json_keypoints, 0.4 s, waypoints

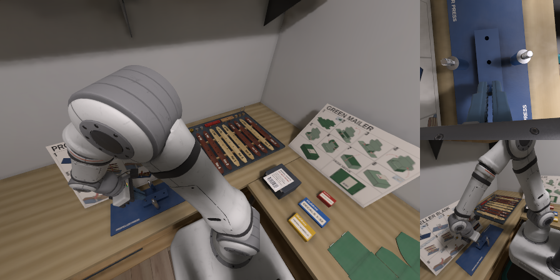R 335 280 84, 2 -34 -94, -100 -5 0, 5. Base. Camera -2 117 660, 64 -28 -71, -40 -92 0
{"arm": {"points": [332.8, 320.9, 196.9, 347.5, 280.4, 84.2, 322.1, 279.2, 84.2]}, "base": [0.0, 0.0, 0.000]}

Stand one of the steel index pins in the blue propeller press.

{"arm": {"points": [332.9, 321.5, 196.3, 354.5, 280.9, 83.7, 315.2, 278.8, 83.8]}, "base": [0.6, 0.0, 0.000]}
